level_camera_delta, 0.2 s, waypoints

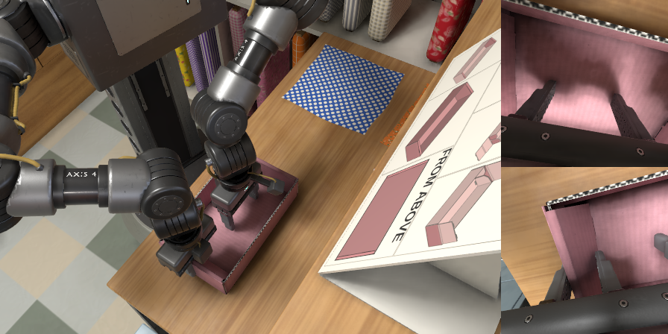R -173 855 358, 0 100 0, 56 0 83, 31. L -86 873 483, 1 100 -1, -56 0 -83, 79. Base. Camera 887, -6 83 56, 100 8 0

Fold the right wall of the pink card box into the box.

R501507499500500500499 L501512501500500500503 B500500500
